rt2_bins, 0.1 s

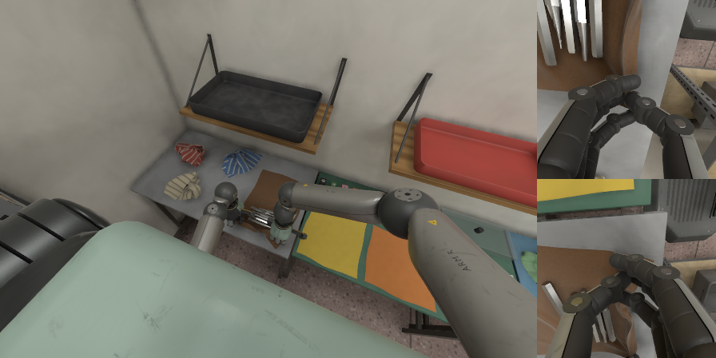R 389 92 45, -4 2 -100, -100 0 4, 0, tips 0 -3 144, 23 -8 143, 0 8 149, -23 -8 143. L 390 296 45, 3 0 -100, -100 0 -3, 0, tips 0 7 145, 23 5 143, 0 -9 148, -23 6 143. Base. Head 23 54. Camera 121 30 845, 53 22 -82, 39 -92 0

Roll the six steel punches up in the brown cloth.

0 128 128 128 128 128 128 255 128 128 128 128 128 128 128 128 128 128 128 128 128 128 128 128 128 128 255 128 128 128 128 128 128 128 128 128 128 128 128 128 128 128 128 128
